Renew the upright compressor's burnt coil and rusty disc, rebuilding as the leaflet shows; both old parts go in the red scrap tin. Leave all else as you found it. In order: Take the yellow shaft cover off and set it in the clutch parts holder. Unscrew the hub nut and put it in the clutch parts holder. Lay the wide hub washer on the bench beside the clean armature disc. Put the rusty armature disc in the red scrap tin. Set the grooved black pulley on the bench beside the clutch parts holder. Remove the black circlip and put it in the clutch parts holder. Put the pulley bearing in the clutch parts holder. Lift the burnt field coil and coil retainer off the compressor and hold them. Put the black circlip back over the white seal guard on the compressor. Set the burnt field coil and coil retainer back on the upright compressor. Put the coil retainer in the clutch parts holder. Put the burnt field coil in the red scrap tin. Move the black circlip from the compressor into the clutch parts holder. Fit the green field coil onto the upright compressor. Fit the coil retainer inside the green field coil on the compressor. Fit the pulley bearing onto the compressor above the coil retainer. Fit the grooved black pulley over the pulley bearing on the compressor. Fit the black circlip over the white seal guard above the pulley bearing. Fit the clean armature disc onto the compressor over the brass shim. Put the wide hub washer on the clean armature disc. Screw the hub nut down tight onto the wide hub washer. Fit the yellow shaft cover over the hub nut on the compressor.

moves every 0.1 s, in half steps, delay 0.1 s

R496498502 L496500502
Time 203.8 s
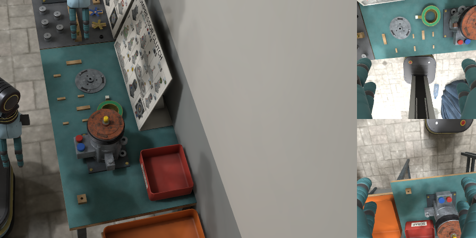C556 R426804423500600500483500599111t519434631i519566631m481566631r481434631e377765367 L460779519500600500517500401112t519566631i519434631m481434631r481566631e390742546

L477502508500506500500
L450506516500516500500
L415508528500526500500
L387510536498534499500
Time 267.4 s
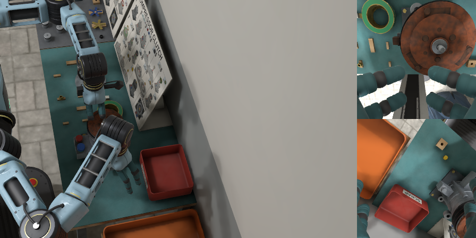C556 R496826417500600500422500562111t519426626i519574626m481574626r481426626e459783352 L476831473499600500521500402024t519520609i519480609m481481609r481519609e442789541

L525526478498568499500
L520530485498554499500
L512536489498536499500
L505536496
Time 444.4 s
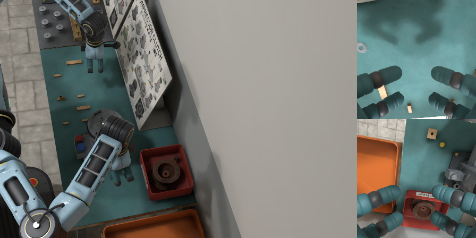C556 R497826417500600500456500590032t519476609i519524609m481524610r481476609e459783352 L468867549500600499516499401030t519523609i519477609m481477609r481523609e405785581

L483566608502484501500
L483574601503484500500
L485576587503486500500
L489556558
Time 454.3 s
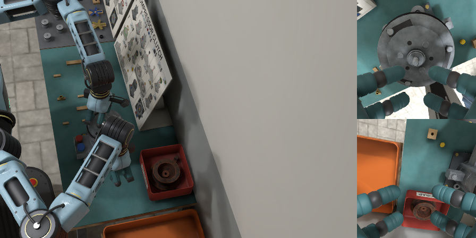C556 R497826417500600500456500590032t519476609i519524609m481524610r481476609e459783352 L481833468500600500477500403025t519521610i519480610m481483609r481518609e442772534

hold
hold
Lm500499501r500501501
Lt500505507i500495507m500495508r500506508
Lt500518517i500481517m500481518r500520518
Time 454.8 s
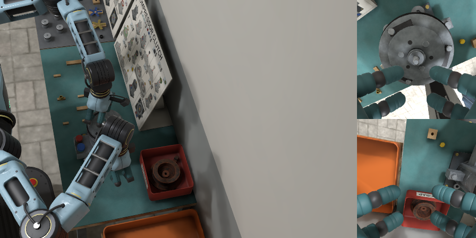C556 R497826417500600500456500590032t519476609i519524609m481524610r481476609e459783352 L481832468500600500477500403027t519521610i519479610m481479609r481521609e442771534

Lt500533520i500465521m500465521r500535521
Lt500537514i500464516m500464516r500536516
Lt500525506i500471506m500470506r500529506
Lt500513501
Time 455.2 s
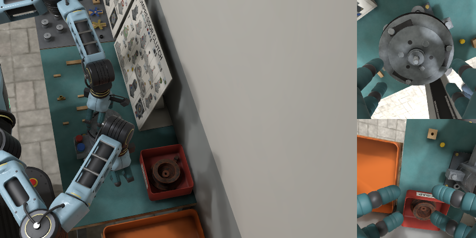C556 R497826417500600500456500590032t519476609i519524609m481524610r481476609e459783352 L481832468500600500477500403096t519558631i519445632m481445632r481555631e442771534

Lt500505499
Lt500503500i500497500r500503500
L496498502500496500500t500495500i500507500m500507500r500493500
L486494510500476500500t500488500i500513500m500513500r500487500
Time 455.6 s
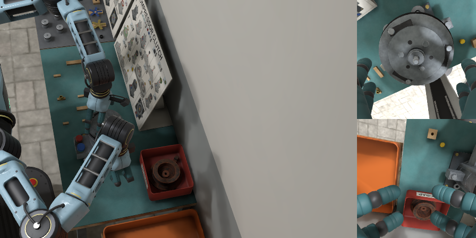C556 R497826417500600500456500590032t519476609i519524609m481524610r481476609e459783352 L481832468500600500477500403112t519566631i519434631m481434631r481566631e442771534

L476492517500452500500r500488500
L468490524500434500500t500490500i500511500m500511500r500489500e485476529
L467490526500426500500t500489500i500512500m500512500r500488500e483472527
L469488527500424500500t500488500i500512500m500512500r500488500
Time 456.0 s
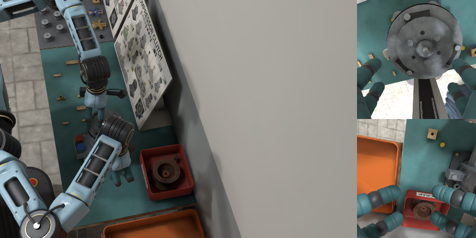C556 R497826417500600500456500590032t519476609i519524609m481524610r481476609e459783352 L476831472500600500512500401084t519550631i519450631m481449631r481550631e439768539

L470488525500426500500t500489500i500511500m500512500r500488500
L472492527500426500500t500489500i500511500m500512500r500489500
L472496527500426503500t500489500i500512500m500512500r500488500
L473502528500426503500t500489500i500512500m500512500r500488500
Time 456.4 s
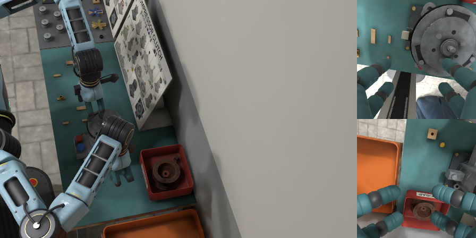C556 R497826417500600500456500590032t519476609i519524609m481524610r481476609e459783352 L472830476501600500554499416057t519536631i519463631m481463631r481536631e436764544

L473508528502426501500t500488500i500512500m500512500r500488500
L475512529500426500500t500498500i500502500m500502500r500498500
L475516532500426500500t500490497i500515496m500515496r500485496
L477516533500424500500t500495500i500505500m500505500r500495500
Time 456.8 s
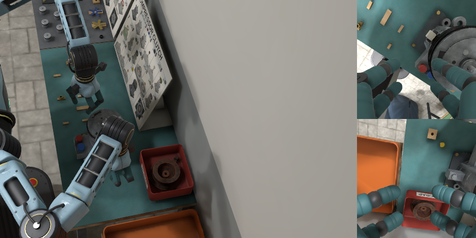C556 R497826417500600500456500590032t519476609i519524609m481524610r481476609e459783352 L468832481500600500586500449038t519527631i519473631m481473631r481527631e433761548

L477518533500424500500t500487497i500518495m500518495r500482495e482484519
L477524533500426500500t500500501i500499501m500499501r500501501e482486519
L478532536499426502500e483490517
L479542537500426503500e486498520
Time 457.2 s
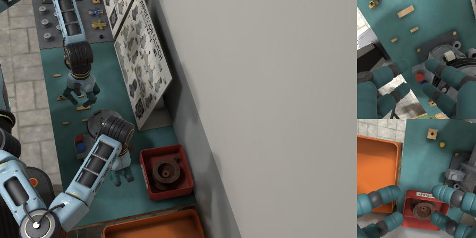C556 R497826417500600500456500590032t519476609i519524609m481524610r481476609e459783352 L464835486501600500599499486021t519519630i519483629m481483629r481517629e430759551

L480548540502426501500
L479552541502426501500
L479552541500426500500
L477554543500426500500
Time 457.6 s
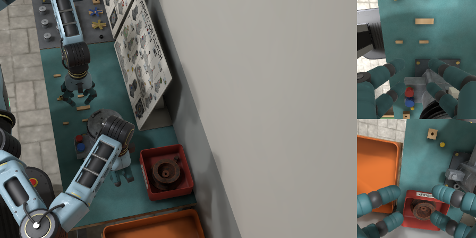C556 R497826417500600500456500590032t519476609i519524609m481524610r481476609e459783352 L461845493500600500593500537029t519523631i519478631m481478631r481522631e427759555

L476554544500426500500
L475554546500426500500
L475554546500424500500
L474554545500424500500
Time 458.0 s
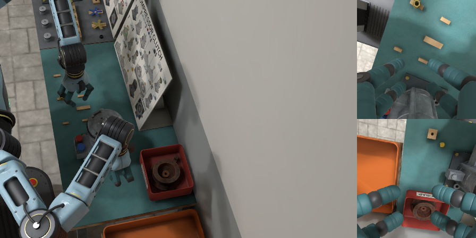C556 R497826417500600500456500590032t519476609i519524609m481524610r481476609e459783352 L457855501500600500567500574029t519523631i519478631m481477631r481522631e425761559

L472554547500426500500e490508518
L471554548500426500500e488522528
L470554550500426500500e482546543
L468554549500426500500e473574559
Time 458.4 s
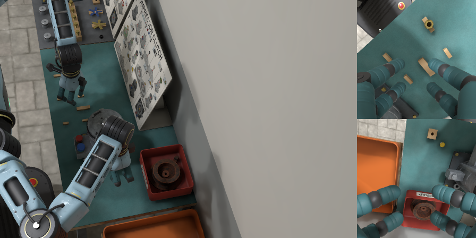C556 R497826417500600500456500590032t519476609i519524609m481524610r481476609e459783352 L453863508500600499533500594029t519523631i519478631m481477631r481522631e423762562

L467554550502426501500e463590567
L467554550502424501500e451598566
L468552546500428500500e446594557
L475536532501450498500e455568540
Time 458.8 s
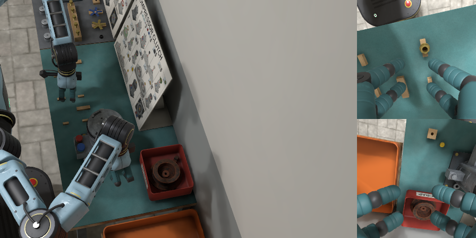C556 R497826417500600500456500590032t519476609i519524609m481524610r481476609e459783352 L447873517499600500487500599029t519523631i519478631m481477631r481522631e417777573

Re502496501 L486518517e477532518
hold
hold
hold
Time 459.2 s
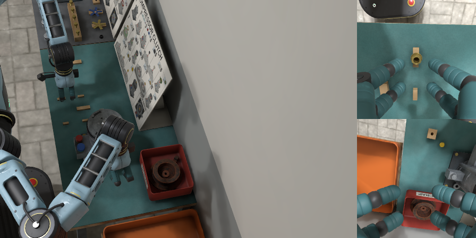C556 R497826417500600500456500590032t519476609i519524609m481524610r481476609e459783352 L445877520500600500472500596029t519523631i519478631m481477631r481522631e411785578

L500514500500502500500t500495500i500504500m500504500r500496500e502516501
L500526500500504500500e500532503
L497524500t500495500i500504500m500504500r500496500e496536502
Re503506502 Lt500495500i500504500m500504500r500496500e492530504
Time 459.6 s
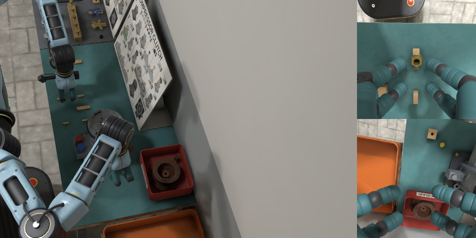C556 R497826417500600500456500590032t519476609i519524609m481524610r481476609e459783352 L445880520500600500473500596021t519518631i519481631m481481631r481519631e412789578

Lt500495500i500504500m500504500r500496500
L498500499t500495500i500504500m500504500r500496500e492516504
Lt500495500i500504500m500504500r500496500e492516504
Lt500495500i500504500m500504500r500496500
